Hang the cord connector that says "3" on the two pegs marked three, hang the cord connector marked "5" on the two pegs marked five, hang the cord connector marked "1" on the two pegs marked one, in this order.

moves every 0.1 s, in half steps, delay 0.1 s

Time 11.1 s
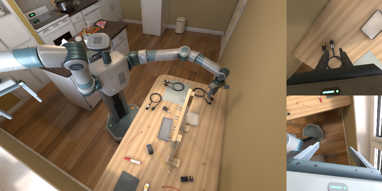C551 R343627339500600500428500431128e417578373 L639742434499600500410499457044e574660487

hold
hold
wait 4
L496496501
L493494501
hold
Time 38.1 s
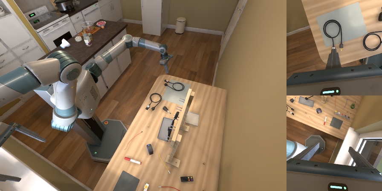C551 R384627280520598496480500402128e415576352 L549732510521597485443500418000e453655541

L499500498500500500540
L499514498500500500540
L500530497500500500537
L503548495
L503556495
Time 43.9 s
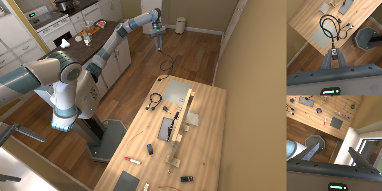C551 R384627280520598496480500402128e415576352 L523657498510597478407501462023e444628539

L465464362514562504500e548454426
L468466362515560503500e550454419
L473470361517560501500e549454412
L475472362517558499500e541444406
L478474362519558497500e532438398
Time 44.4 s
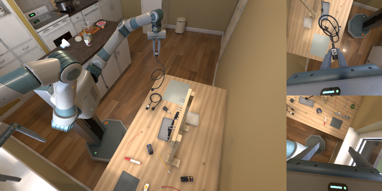C551 R384627280520598496480500402128e415576352 L516650471499599486400500507023e453618524

L478474362519556495500e528440393
L480474360519556492500e527446389
L483476361518556490500e517440384
L485476361519554489500e512442380
L487480363520554486500e511450379
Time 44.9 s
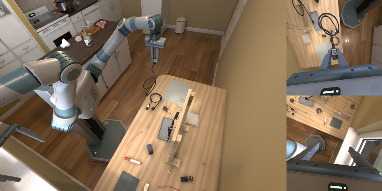C551 R384627280520598496480500402128e415576352 L512645442501600501411500546023e458606502

L488480361520554483500e512464378
L491482361520554480500e509472380
L495484360519554479500e505474381
L497486359518554475500e500478385
L498488358518554472500e496480389
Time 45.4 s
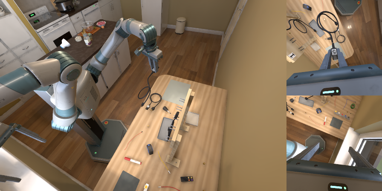C551 R384627280520598496480500402128e415576352 L510642414515598513435500576023e459597477

L498490358517554467500e491484393
L500492357516554466500e488486398
L503494354513554463500e484490406
L505494353511554460500e485492413
L503496351508552457500e493504423
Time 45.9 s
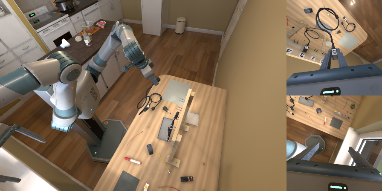C551 R384627280520598496480500402128e415576352 L510640384542590514469499595023e456593455

L505496350504552455500e498508432
L505498350500552453500e498512439
L508498350499552452500e496510446
L506502351495552450500e497512450
L506502354492550450500
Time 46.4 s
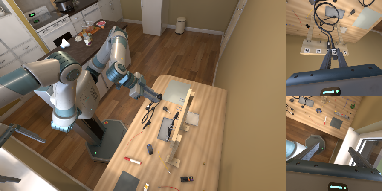C551 R384627279520598496480500402128e415576352 L511640356567574499502499600023e454593439

L504502361487548451500
L501502371486544455500
L499502393486538462500
L499502420488530471500
L498498454e507514486
